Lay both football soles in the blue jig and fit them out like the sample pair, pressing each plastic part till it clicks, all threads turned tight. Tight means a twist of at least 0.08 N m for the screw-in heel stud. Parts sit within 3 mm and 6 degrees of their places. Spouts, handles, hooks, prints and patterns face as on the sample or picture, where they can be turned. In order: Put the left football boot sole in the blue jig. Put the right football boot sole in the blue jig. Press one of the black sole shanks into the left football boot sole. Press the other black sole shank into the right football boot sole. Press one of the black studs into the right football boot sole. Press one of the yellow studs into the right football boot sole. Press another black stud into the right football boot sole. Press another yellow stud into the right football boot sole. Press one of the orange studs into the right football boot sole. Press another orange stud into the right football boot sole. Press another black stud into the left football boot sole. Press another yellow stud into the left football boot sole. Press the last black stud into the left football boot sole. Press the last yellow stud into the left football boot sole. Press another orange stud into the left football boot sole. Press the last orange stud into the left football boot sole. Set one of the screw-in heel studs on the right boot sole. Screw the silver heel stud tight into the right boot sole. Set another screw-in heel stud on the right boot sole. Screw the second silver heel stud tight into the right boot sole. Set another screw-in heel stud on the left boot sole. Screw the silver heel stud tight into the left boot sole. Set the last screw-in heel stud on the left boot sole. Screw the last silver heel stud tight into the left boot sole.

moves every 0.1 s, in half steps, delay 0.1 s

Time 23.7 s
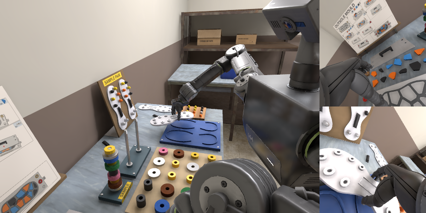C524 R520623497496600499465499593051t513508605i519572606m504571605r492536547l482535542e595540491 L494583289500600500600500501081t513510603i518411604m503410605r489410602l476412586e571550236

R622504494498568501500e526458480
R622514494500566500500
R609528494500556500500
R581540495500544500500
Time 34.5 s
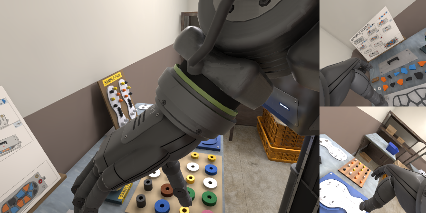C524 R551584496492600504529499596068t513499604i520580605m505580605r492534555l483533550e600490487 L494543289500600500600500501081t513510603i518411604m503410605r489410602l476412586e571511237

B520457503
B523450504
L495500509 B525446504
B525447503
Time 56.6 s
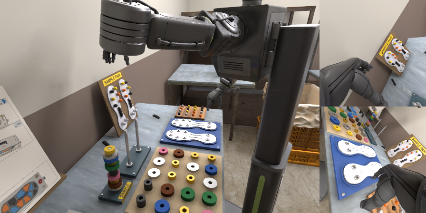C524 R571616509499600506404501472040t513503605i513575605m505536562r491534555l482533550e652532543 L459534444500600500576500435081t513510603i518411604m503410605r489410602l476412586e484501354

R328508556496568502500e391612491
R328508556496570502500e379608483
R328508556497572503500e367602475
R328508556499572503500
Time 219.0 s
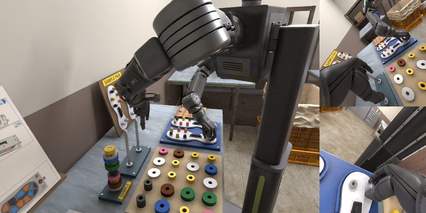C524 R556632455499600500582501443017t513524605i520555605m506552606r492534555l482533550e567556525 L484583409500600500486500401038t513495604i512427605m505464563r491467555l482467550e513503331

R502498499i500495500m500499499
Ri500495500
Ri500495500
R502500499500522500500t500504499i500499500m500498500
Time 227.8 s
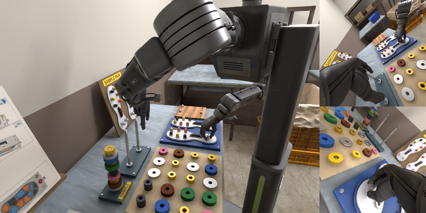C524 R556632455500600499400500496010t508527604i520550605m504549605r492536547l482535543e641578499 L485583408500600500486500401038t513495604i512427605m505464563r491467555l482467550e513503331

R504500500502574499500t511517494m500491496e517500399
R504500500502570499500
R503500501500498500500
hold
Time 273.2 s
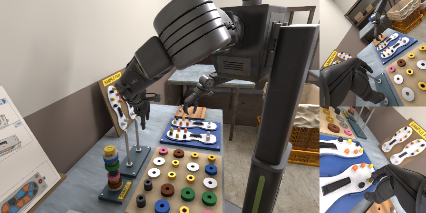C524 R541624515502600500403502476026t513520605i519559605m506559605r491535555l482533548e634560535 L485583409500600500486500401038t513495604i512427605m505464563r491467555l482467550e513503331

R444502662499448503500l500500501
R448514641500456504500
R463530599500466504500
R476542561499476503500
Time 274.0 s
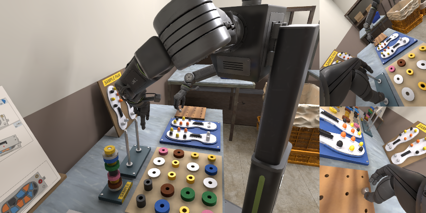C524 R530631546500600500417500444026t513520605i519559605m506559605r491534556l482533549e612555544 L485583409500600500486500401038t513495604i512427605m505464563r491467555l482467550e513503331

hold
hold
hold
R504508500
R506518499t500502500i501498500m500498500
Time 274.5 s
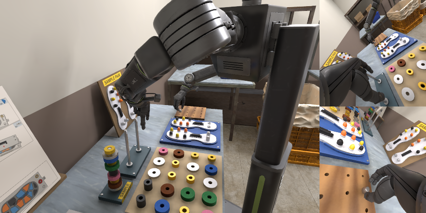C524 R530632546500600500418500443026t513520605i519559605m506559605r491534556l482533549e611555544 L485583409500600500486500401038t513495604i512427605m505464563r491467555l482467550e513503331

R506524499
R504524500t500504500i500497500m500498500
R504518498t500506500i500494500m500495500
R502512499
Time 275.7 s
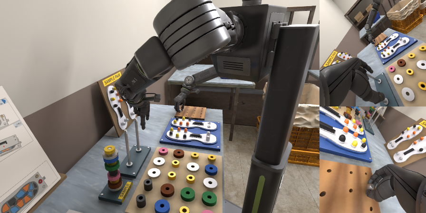C524 R530635546500600500417500444013t513527604i520552605m506552605r491534553l483533547e610557542 L485583409500600500486500401038t513495604i512427605m505464563r491467555l482467550e513503331

R535434456500466500500r500500498l500500498
R559434430500440500500
R576452405500420500500r500500498l500501498
R586470392498406501500
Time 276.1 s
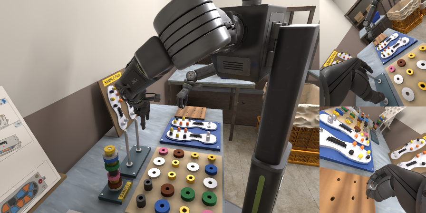C524 R536625539500600501431501428012t512527604i520552605m505552604r492533551l482533545e616553545 L485583409500600500486500401038t513495604i512427605m505464563r491467555l482467550e513503331

R590484386497400499500r500501498
R592492385497396499500
R594494385499396498500
R593496383499396498500e489496505
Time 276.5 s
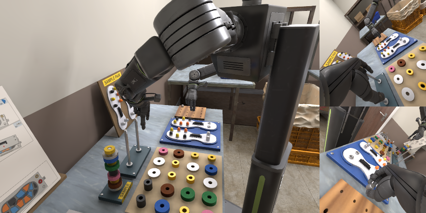C524 R550623521500600501478501403012t512527604i520552605m505552604r492534549l482534544e620551546 L485583409500600500486500401038t513495604i512427605m505464563r491467555l482467550e513503331

R590502386499402498500r500501499l500501499e474488511
R585510395497412499500e465490511
R569524417497434499500e468502501
R550534441497454499500
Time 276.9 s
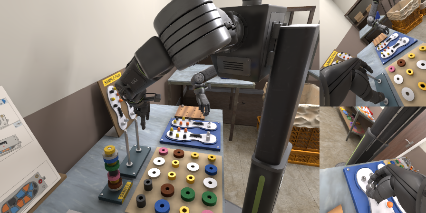C524 R563623503499600501529501404012t512527604i520552605m505552604r492535548l482535543e618550547 L485583409500600500486500401038t513495604i512427605m505464563r491467555l482467550e513503331

R530532465499474498500r500501499
R516524482
R508514492
hold
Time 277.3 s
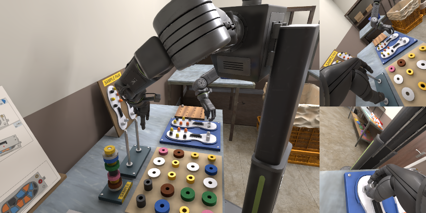C524 R568628498500600500543500410012t512527604i520552605m505552604r492536547l482535543e615552546 L485583409500600500486500401038t513495604i512427605m505464563r491467555l482467550e513503331

hold
hold
R503500501
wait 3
R502502499
R502504499
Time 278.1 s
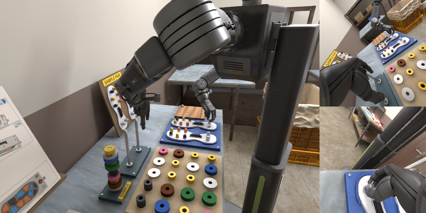C524 R568629498500600500543500410012t512527604i520552605m505552604r492536547l482535543e614553545 L485583409500600500486500401038t513495604i512427605m505464563r491467555l482467550e513503331

R504508498
R504510500
R503510501
R503508501
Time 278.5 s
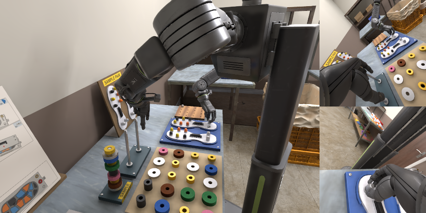C524 R568630498500600500543500410012t512527604i520552605m505552604r492536547l482535543e614553545 L485583409500600500486500401038t513495604i512427605m505464563r491467555l482467550e513503331

hold
hold
hold
R502504499499542503500t502513496i498492497
R504504498499584503500
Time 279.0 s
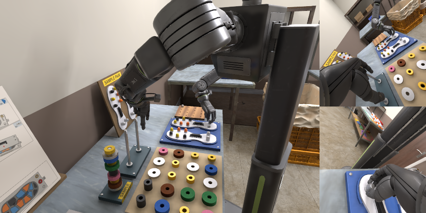C524 R568631498500600500543500410012t512527604i520551605m505552604r492536547l482535543e614553545 L485583409500600500486500401038t513495604i512427605m505464563r491467555l482467550e513503331

R504504498500618500500
R504502498500628500500
R504502498498626501500
R502502499498618501500
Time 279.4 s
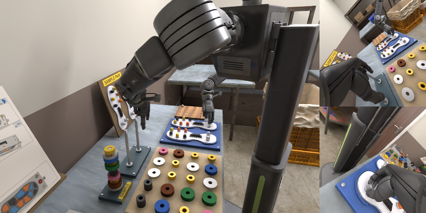C524 R568631497500600501484501401012t512527604i520551604m505552604r492536547l482535543e626551544 L485583409500600500486500401038t513495604i512427605m505464563r491467555l482467550e513503331

R502502499499604503500
R502502499499594503500
R502502499499584503500
R502502499499580503500
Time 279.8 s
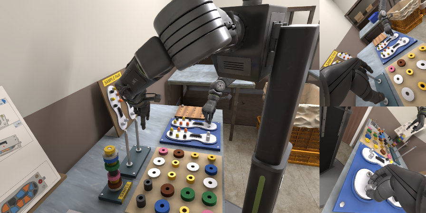C524 R568631497500600501433501426012t512527604i520551604m505552604r492536547l482535543e639549542 L485583409500600500486500401038t513495604i512427605m505464563r491467555l482467550e513503331

R500502500498582501500
R500502500498586501500
R500502500499600503500
R500502500501614502500
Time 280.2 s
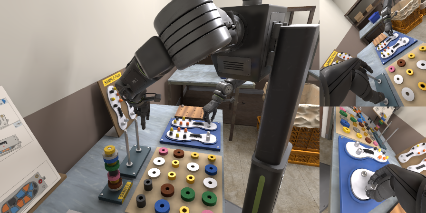C524 R568631497501600499408500462012t511527604i520550604m505552604r492536547l482535543e649552533 L485583409500600500486500401038t513495604i512427605m505464563r491467555l482467550e513503331

R501502502501626502500t504515495i499494498
R503502503502634499500
R504502505502638499500
R506502504502636499500t504512497i499497499m500497499e488550243
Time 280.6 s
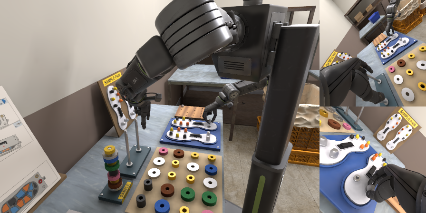C524 R568631497499600499404500527012t510526604i519549604m505551604r492536547l482535543e660562507 L485583409500600500486500401038t513495604i512427605m505464563r491467555l482467550e513503331

R508502503502614499500t501504500i500499500m500499500
R508502503503586497500t500499500i500499500m500500499
R508504503501564497500t500498500i500500499m500500499
R506504504501552497500t500497500i500501500m500501500e465510430
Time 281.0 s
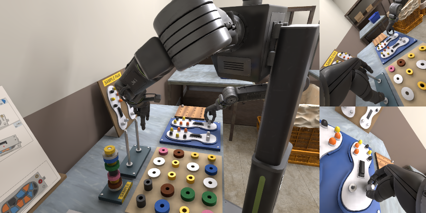C524 R568631497499600499432500573013t510526605i520551605m505553604r492536547l482535543e657569473 L485583408500600500486500401038t513495604i512427605m505464563r491467555l482467550e513503331

R504502505502548499500t500497500i500502500m500502500e469510459
R503500503502544499500t500495500i499504500m500505501r500499501l500500501e473512479
R503498501500532500500t501496500i499506500r500498503
R500496500500510500500t502497500i500506500r500498505l501498504
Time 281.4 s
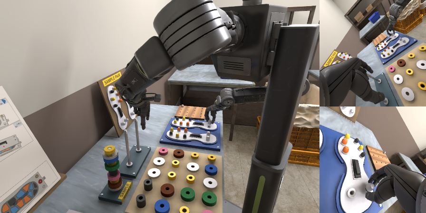C524 R568631497500600500457500590022t510521604i520555605m505556604r492535548l481535543e652571464 L485583409500600500486500401038t513495604i512427605m505464563r491467555l482467550e513503331

R498496501500462500500t502499500i501503501m501502501r500500504l500499503
R499498503500414500500r500500503l500499504e559482636
R501500502500378500500l500499503
R501500502498360501500r500500502l501499503
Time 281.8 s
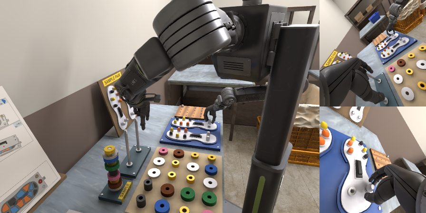C524 R568631497500600500438500579027t512519604i520559606m505559605r492534552l482533547e655571470 L485583408500600500486500401038t513495604i512427605m505464563r491467555l482467550e513503331

R502500499498352501500e512434757
R503500501498352501500r500500502
R505500502500358500500l500500501
R510500507500368500500
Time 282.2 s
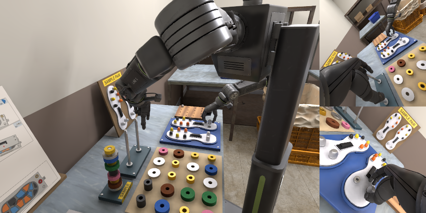C524 R567631496500600500400499510027t512519604i520559606m506559605r492534555l482533550e659563508 L485583409500600500486500401038t513495604i512427605m505464563r491467555l482467550e513503331

R510498509499384498500
R509498511497398499500
R507498510497408499500
R506498508498414501500
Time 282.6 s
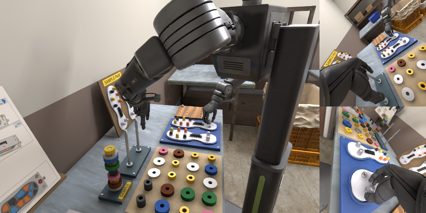C524 R568631496500600500414500448027t512519604i520559606m506559605r492534555l482533550e647552535 L485583409500600500486500401038t513495604i512427605m505464563r491467555l482467550e513503331

R502498505498414501500
R502498504500408500500
R500498500500394500500
R500498500500378500500
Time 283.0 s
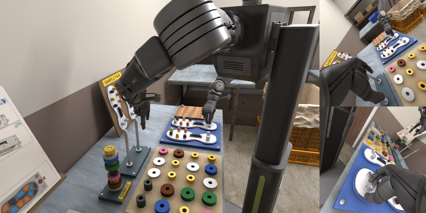C524 R568631497500600501448501414027t512519604i520559606m506559605r492534555l482533550e635546545 L485583409500600500486500401038t513495604i512427605m505464563r491467555l482467550e513503331

R499496498497364499500
R499496498497356499500t500503500i500496500m500497500
R499496498497352499500t500505500i500494500m500494500
R499496498499358498500t500505500i500494500e369508496
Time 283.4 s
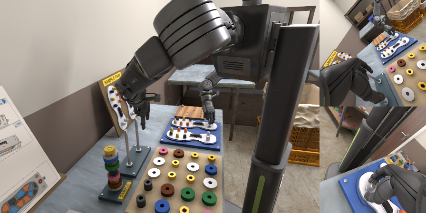C524 R568631497499600501508501400026t512520604i520558606m506558606r492534555l482533550e620548548 L485583409500600500486500401038t513495604i512427605m505464563r491467555l482467550e513503331

R500496500499396498500t500505500i500494500m500494500
Rt500504500i500494500m500494500
Rt500499500i500497500m500494500
R503498501500490500500t500504499i499497499m500498499
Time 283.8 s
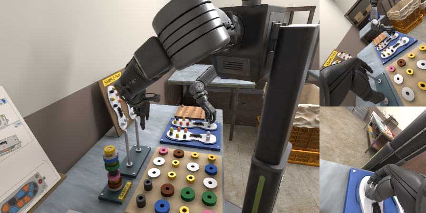C524 R568631497500600500566500425014t513524605i521551606m506551606r492534555l482533550e604550547 L484583409500600500486500401038t513495604i512427605m505464563r491467555l482467550e513503331

Rt501511497i498495498m499497498r500500499l500500498
Rt501516495i498494497m499496497r500500497l501500498
R502500499500500500500
Rt501514496i499492498m500494497l501500498
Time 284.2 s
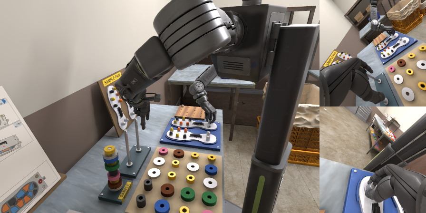C524 R568631497500600500568500427012t513525604i520550606m505550606r492534554l482533549e603549547 L485583409500600500486500401038t513495604i512427605m505464563r491467555l482467550e513503331

R502500499500524500500t501514496i499491498m500493497r500500498
R502500499500564500500r500500498l500500498e548492510
R503500501500602500500r500500498l500500498
R503502501500624500500t501515495i498492497r500500498
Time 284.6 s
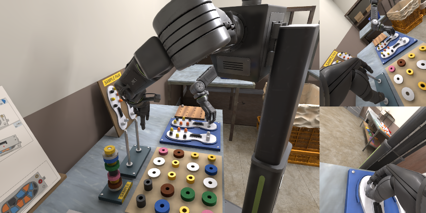C524 R568631497500600500553500415012t512526604i520550606m505550605r492534551l483533546e605549547 L485583409500600500486500401038t513495604i512427605m505464563r491467555l482467550e513503331

R503502501498632501500t502516495m500493497r500500498l500501498
R503502501498632501500r500500498
R503500501498626501500
R503500501498614501500
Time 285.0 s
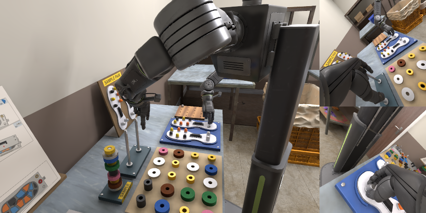C524 R568631497500600500485500401012t511526604i520550606m505550605r492534549l482534544e621547548 L485583409500600500486500401038t513495604i512427605m505464563r491467555l482467550e513503331

R503500501499600503500r499501499l500501499
R503500501499586503500
R502500499499578503500
R504500498499574503500
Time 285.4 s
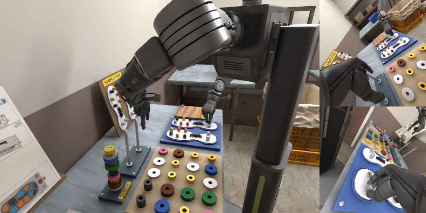C524 R568631497500600500436500423012t511526604i520550606m505550605r491535548l482534543e634546546 L485583409500600500486500401038t513495604i512427605m505464563r491467555l482467550e513503331

R504500498500576500500r500501499l500501499
R502500499500580500500
R502500499501590502500
R502500499501604502500
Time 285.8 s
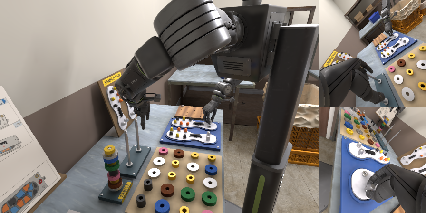C524 R568631497501600499413500451012t511526604i520550606m505550605r491535547l482535543e644550538 L485583409500600500486500401038t513495604i512427605m505464563r491467555l482467550e513503331

R503500501501618502500
R503500503503630501500e567570329
R504500505502622499500t505516495r500501500
R506500504504598498500
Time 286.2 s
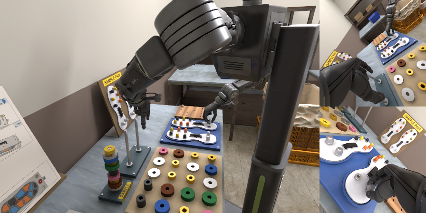C524 R568631497500600498401500517012t510525604i520549605m505550605r491536547l482535542e657559519 L485583409500600500486500401038t513495604i512427605m505464563r491467555l482467550e513503331

R506500504504574498500
R505500502502558499500
R505500502502550499500
R504500500502548499500
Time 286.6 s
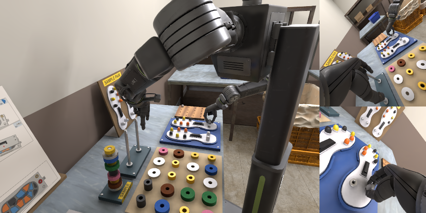C524 R568631497500600499417500556012t512526604i520550606m505550605r492536547l482535542e660566499 L485583408500600500486500401038t513495604i512427605m505464563r491467555l482467550e513503331

R503500501502562499500t502508498i499495498m500496498
R503500501500588500500t499500500i500499500m500499500
R503500501500592500500t499499500i500501500m500501500e450530367
R504498498500566500500t499499500m500502500
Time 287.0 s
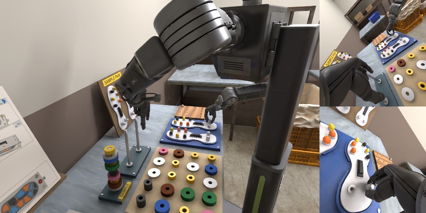C524 R568631497499600499443500582014t512525605i520551606m505551606r492536547l482535542e657570483 L485583409500600500486500401038t513495604i512427605m505464563r491467555l482467550e513503331

R504498498502528499500t500498500i499502500m500502500
R503498501502492499500t500497500i499502500m500502500
R503500503502470499500t501494500i499508499m500507499r500499503l500499503
R501500502500458500500t501496500i500508499m500506499l500499502
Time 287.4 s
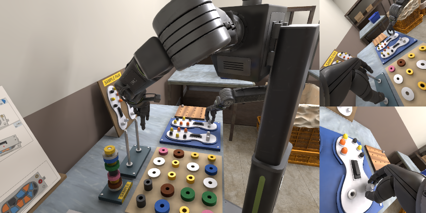C524 R568631497500600500457500590019t512522605i520554606m505554606r492536547l482535542e653572473 L485583408500600500486500401038t513495604i512427605m505464563r491467555l482467550e513503331

R501500502500456500500t501498500i500505499r500498506l501498505
R500500500500454500500m500501500r500500503l500499502
R500500500500438500500i500499500r500500503l501498503
R500500500500412500500r500500502l501499502e524462644
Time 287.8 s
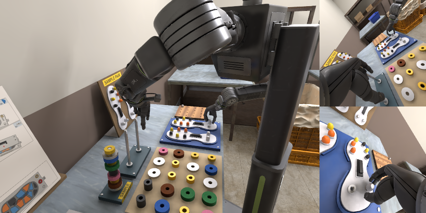C524 R568631497500600500436500577028t513519605i520560605m506560605r492535552l482533547e657570481 L485583408500600500486500401038t513495604i512427605m505464563r491467555l482467550e513503331

R501500502498386501500l501499502
R502500504498370501500r500500502
R503500503497366499500r500500501l500500501
R504498505499370498500
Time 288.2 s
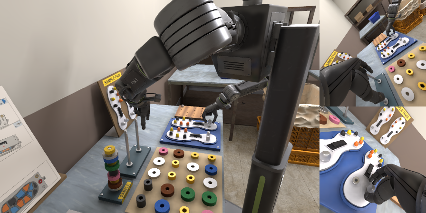C524 R568631496500600500406499535028t513519605i520559605m506559605r492535554l482532549e659564506 L485583408500600500486500401038t513495604i512427605m505464563r491467555l482467550e513503331

R507498506500382500500r500499501
R507498506498394501500
R505498507498406501500
R503498507498416501500
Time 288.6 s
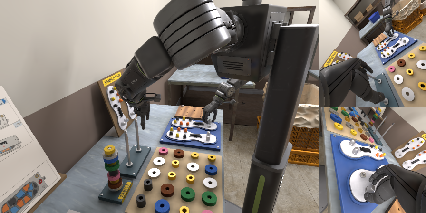C524 R568631496500600501405500468028t513519605i520559605m506559605r492534555l482532550e649553532 L485583409500600500486500401038t513495604i512427605m505464563r491467555l482467550e513503331

R503498507500422500500
R502500505500426500500
R501498502499424498500
R501498502499420498500
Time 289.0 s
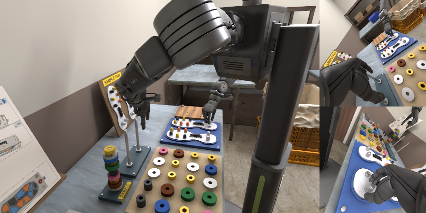C524 R568631497499600500429500430028t513519605i520559605m506559605r492534556l482532550e637546544 L485583409500600500486500401038t513495604i512427605m505464563r491467555l482467550e513503331

R500498500499408498500
R502498499500392500500
R501498497498378501500
R501498497497370499500
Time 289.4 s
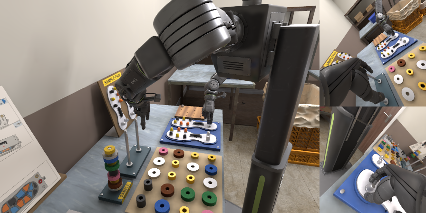C524 R568631498500600501469501405028t513519605i520559605m506559605r492534556l482532550e625544549 L485583409500600500486500401038t513495604i512427605m505464563r491467555l482467550e513503331

R499498498499364498500t500505500i500496500m500495500
R499498498499362498500
R500498500499384498500t500505500i500496500m500495500
R500498500501424497500t500505500i500496500m500495500
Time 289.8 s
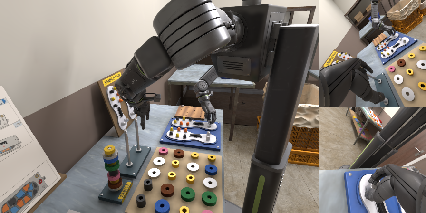C524 R568631497499600500540500408021t513522605i520557605m506556605r492534556l482532550e609547549 L485583409500600500486500401038t513495604i512427605m505464563r491467555l482467550e513503331

Rt500505500i500496500m500495500
R502498499502484499500t499500500i500495500m500495500
Rt500499500i500495500m500500499
Rt500505499i500499500m500498499
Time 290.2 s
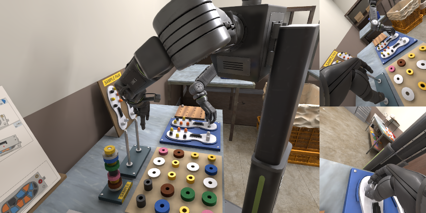C524 R568631497500600500568500426015t513524605i520552606m506551606r492534556l482532550e601548548 L485583409500600500486500401038t513495604i512427605m505464563r491467555l482467550e513503331

Rt501513496i500498499m500496498r500500498l500501499
R500500500500508500500l501500498
R502500499500544500500t500512496i499497498m499495498r500500497e532494508
R504502498500584500500t500511497i499495498m499494498l501500498
